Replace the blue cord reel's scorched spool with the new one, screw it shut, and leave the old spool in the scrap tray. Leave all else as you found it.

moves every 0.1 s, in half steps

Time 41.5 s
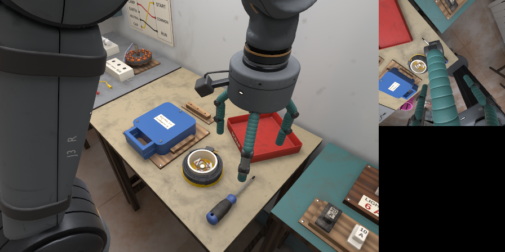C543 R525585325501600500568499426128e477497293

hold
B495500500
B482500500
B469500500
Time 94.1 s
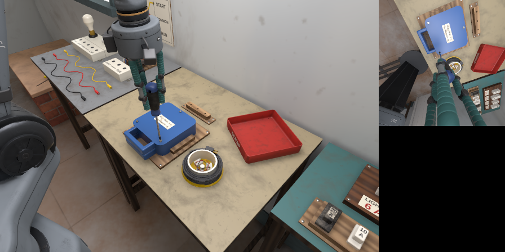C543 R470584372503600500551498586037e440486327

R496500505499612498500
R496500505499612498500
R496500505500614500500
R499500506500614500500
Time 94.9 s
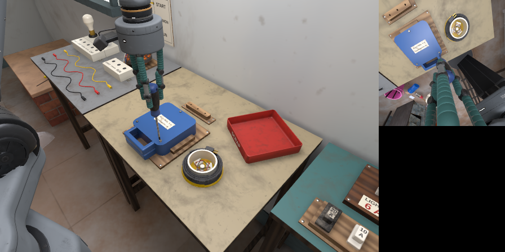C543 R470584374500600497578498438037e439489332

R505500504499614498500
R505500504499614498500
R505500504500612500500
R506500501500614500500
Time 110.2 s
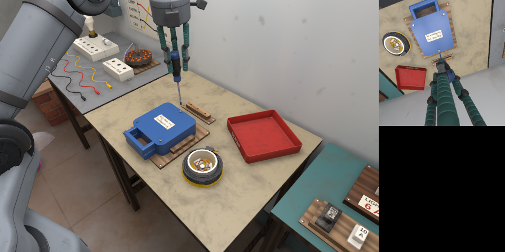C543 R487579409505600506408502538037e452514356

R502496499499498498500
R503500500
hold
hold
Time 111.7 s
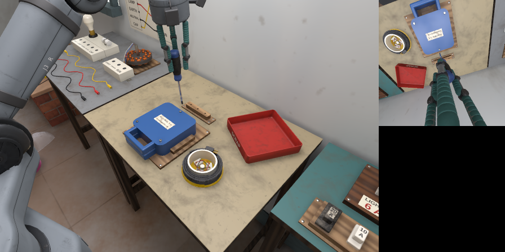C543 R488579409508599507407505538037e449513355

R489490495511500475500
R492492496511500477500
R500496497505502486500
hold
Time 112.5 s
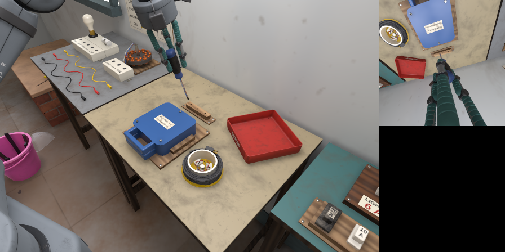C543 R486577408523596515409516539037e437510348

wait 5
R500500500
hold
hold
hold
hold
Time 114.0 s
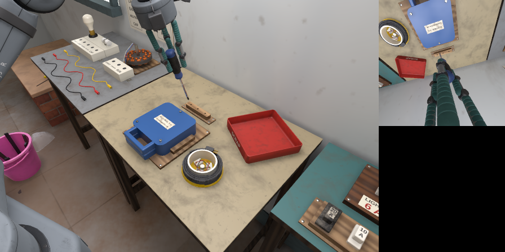C543 R486577408524596514409517539037e437511349

hold
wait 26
R500500500500500503500
R501502502493500515500
R505504504488500528500
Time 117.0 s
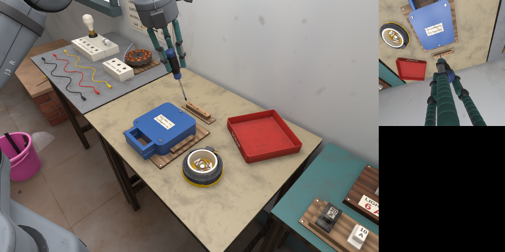C543 R486577408517598511408512538037e440511351

R512508506485500533500
R511510505486498532500
R504506502493498520500
R498500501499500508500
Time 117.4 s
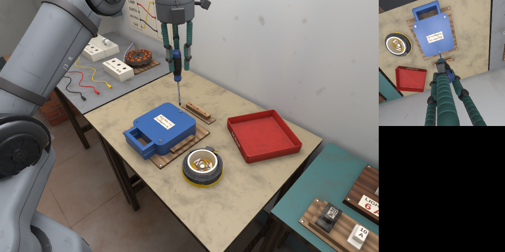C543 R488579409499600502407498537037e457515359

hold
hold
hold
hold
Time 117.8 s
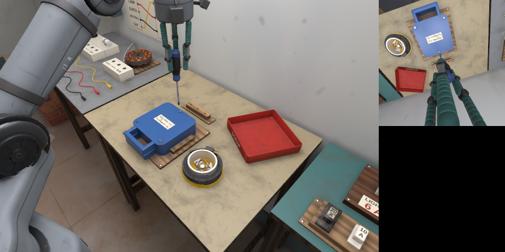C543 R487579409499600502407498537037e457516359

hold
hold
hold
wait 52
R503502500
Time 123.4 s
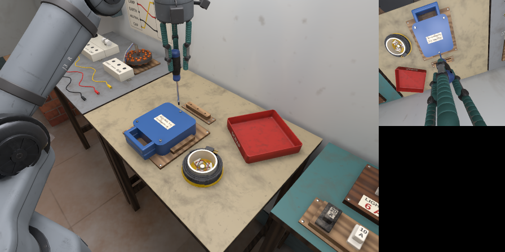C543 R487579409499600502407498537037e457516359

R506506501
R506510501
R503510500
R500510500
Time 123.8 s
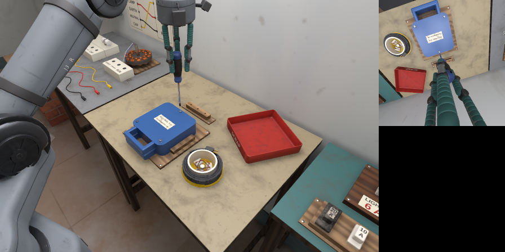C543 R488581409499600502407498537037e458517359

R500510500
R500512500
R500512500
R499510498
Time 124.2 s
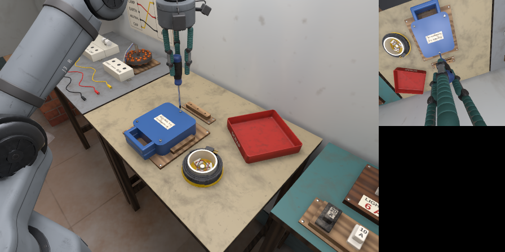C543 R488583410499600502407498538037e457518359

R499510498
R499510498
R500512500
R501512502
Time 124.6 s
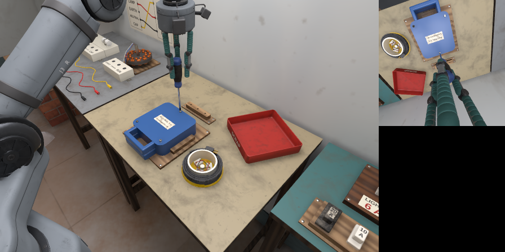C543 R488586409499600502407498537037e457518359

R501512502
R500510500
R500500500
hold
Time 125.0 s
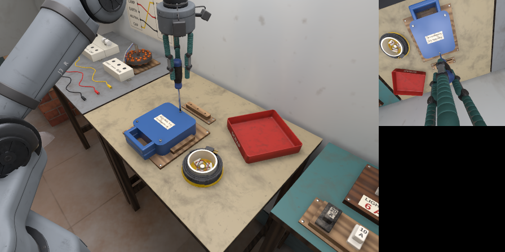C543 R488586409499600503407498537037e457519359

hold
hold
hold
hold
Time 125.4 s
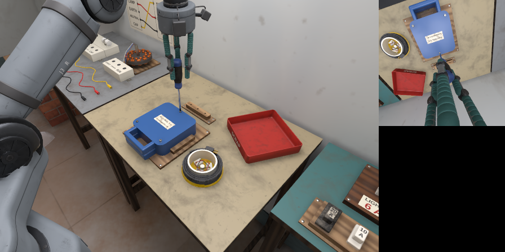C543 R488586409499600503407498537037e457519359

hold
hold
hold
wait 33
R501504504500456500500
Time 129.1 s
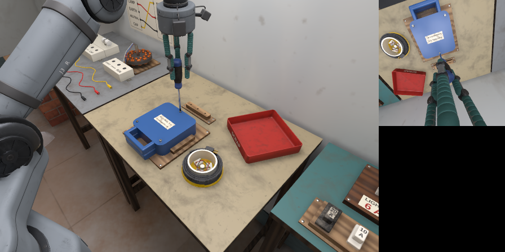C543 R488586410499600502407498537037e457519359

R502508506500412500500
R500508507501394502500
R500508507501394502500
R498508507501394502500
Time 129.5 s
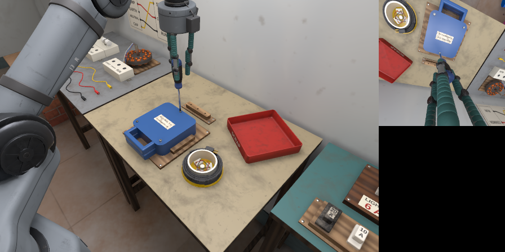C543 R488586411498600501406498467037e460517360

R498508507501394502500
R496506505503394500500
R495506504503394500500
R495506504501394502500
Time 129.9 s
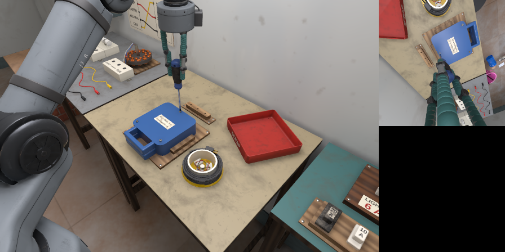C543 R487587412498600499457499410037e461515361

R495506504500394500500
R496506501501394502500
R494506499501394502500
R496506498501394502500
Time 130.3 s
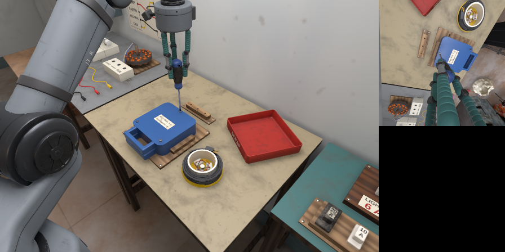C543 R486587412499600498534498406037e462513360

R496506498501392502500
R498506497501392502500
R498506497500392500500
R498506497500394500500
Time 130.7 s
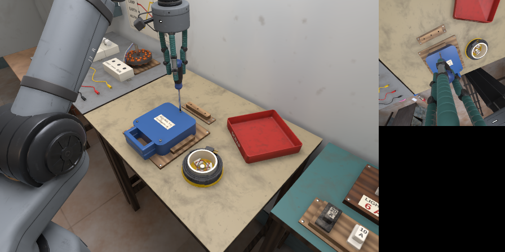C543 R485587411501600498591498460037e462510358

R499506496500394500500
R502506496501394502500
R502506496498394501500
R502506496500392500500
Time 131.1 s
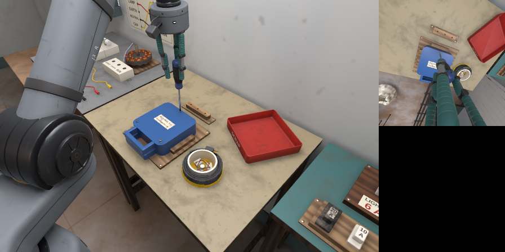C543 R485587410502600500593498536037e463508356

R504506495500392500500
R505506496500392500500
R506504498498400501500
R503496500498446501500
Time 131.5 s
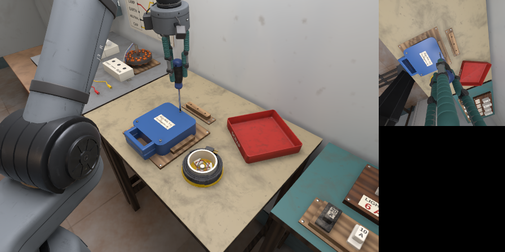C543 R486587409502600501541498591037e465506353

R500490500500498500500
R496488501499554498500
R495492504499594498500
R496498505500610500500
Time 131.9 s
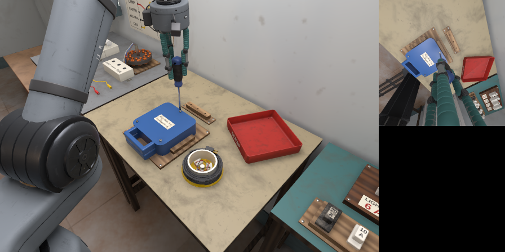C543 R486585409502600500567498574037e464507354

R498502507500614500500
R498500504500614500500
R499500506499614498500e487514517
R500500507499612498500
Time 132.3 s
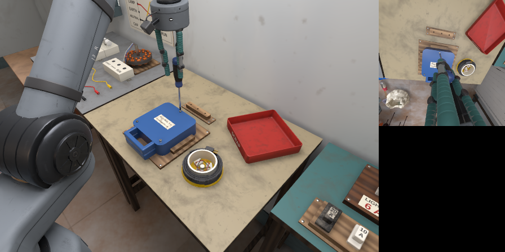C543 R485585410501600499600499498037e462509357

R500500507499614498500
R504500505499614498500
R505500504500612500500
R506500505500614500500
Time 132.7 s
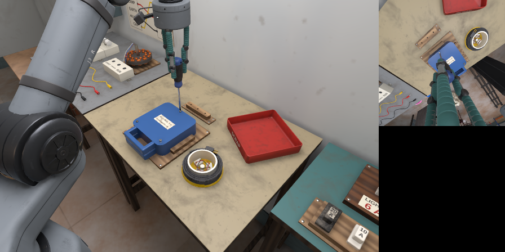C543 R486585411500600497564498423037e462513360

R504500505500614500500
R507500502499614498500
R506500501499612498500
R506500498499614498500
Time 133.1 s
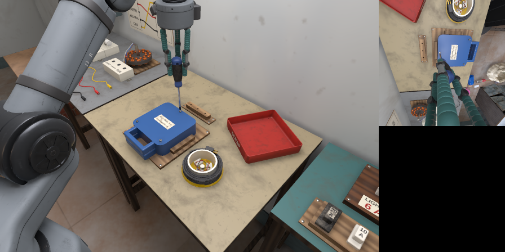C543 R487585412498600499484498401037e462515361

R506500498499614498500
R505498496499614498500e488512501
R504500495500614500500
R502500493499614498500
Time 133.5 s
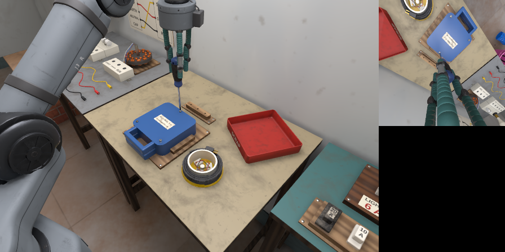C543 R488585411497600501415498447037e460517360

R502500493497614500500
R501500494497612500500
R499502496497604500500
R498504497500566500500
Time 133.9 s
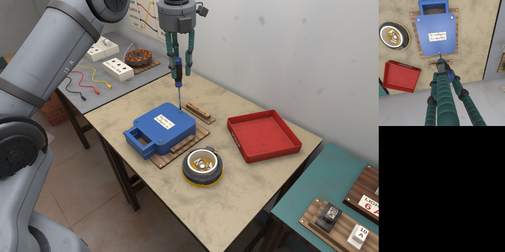C543 R488585410499600502404498527037e458519360

R499506498500524500500
R499508498
R500508500
R501506502
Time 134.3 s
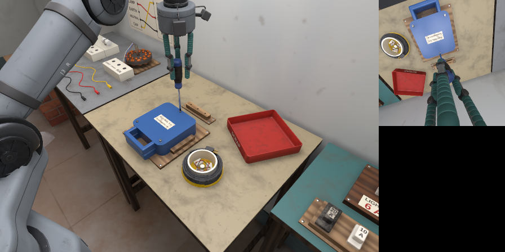C543 R488587410499600502407498538037e457520360

hold
hold
hold
hold
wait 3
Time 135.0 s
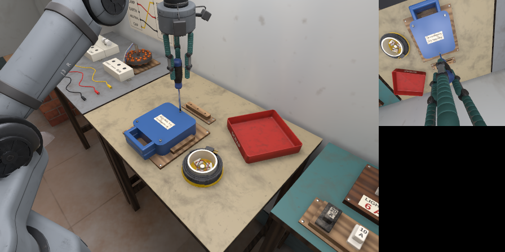C543 R488587410499600502407498538037e457520360

R500504503502456499500e498502501
R499506506502412499500
R500506507501394502500
R500506507501392502500
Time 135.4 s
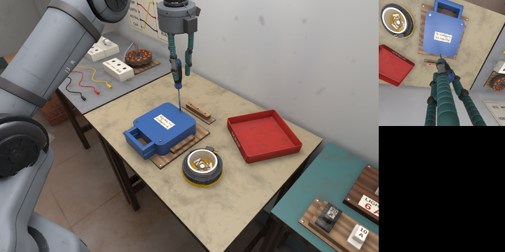C543 R488587411498600501403498478037e458519361

R499506506501392502500
R496506505501392502500
R496506505501392502500
R496506505501390502500
